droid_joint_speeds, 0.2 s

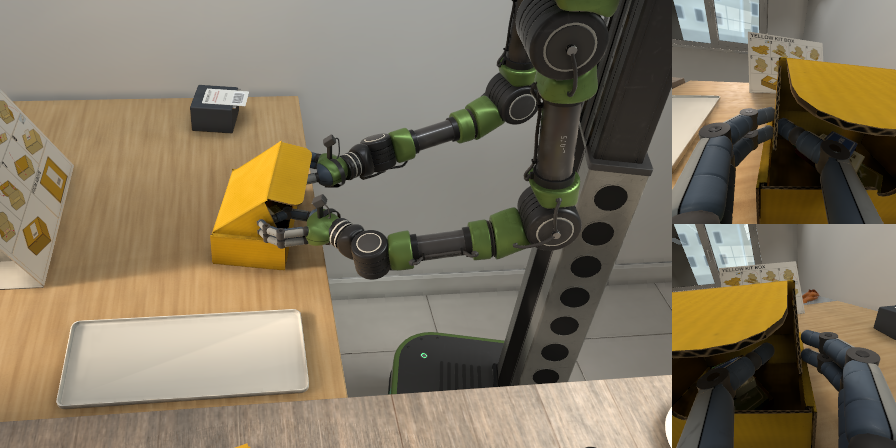R joints -25 -11 89 113 -22 -24, 564 -8 111, 100 9 -5, 9 -100 0, 29, tips 0 -19 145, 12 27 147, -12 26 147. L joints 8 -16 94 98 -50 -12, 557 183 112, 100 -2 -5, -2 -100 1, 0, tips 0 -1 143, 12 -17 146, -12 -17 146. Torso joints 721. Base. Camera 326 1341 1096, 6 -77 -64, -99 -12 5

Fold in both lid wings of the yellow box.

[0.00, 0.00, 0.00, 0.00, 0.00, 0.00, 0.82, 0.000, 0.000, 0.000, 0.000, -0.021, -0.001, 0.000, -0.013, -0.004, 0.00, 0.00, 0.00, 0.00, 0.00, 0.00, 1.00, 0.000, 0.000, 0.000, 0.000, 0.000, 0.000, 0.000, 0.000, 0.000, 0.000, 0.000, 0.000, 0.00]
